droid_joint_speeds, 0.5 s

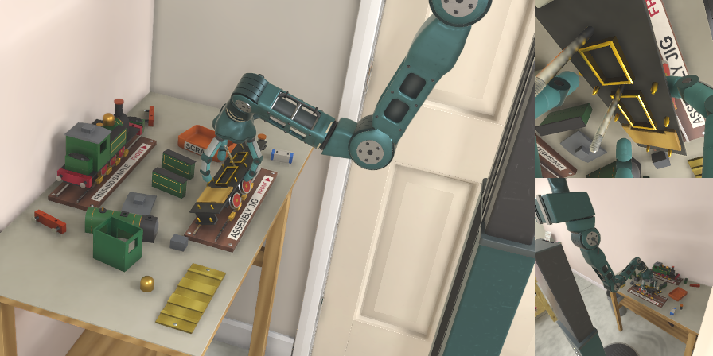R joints 2 10 97 -34 -82 -122, 480 -73 91, 6 -1 -100, -48 88 -4, 90, tips 0 -57 153, 41 24 152, -48 28 153. Torso joints 833. Base. Camera 120 1400 1013, 15 -84 -52, -96 -25 12

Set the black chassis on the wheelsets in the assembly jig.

[0.00, 0.00, 0.00, 0.00, 0.01, 0.00, 0.37, 0.000, 0.013, 0.001, 0.005, 0.003, 0.000, 0.001, 0.000, 0.001, 0.000, 0.000, 0.000, 0.000]
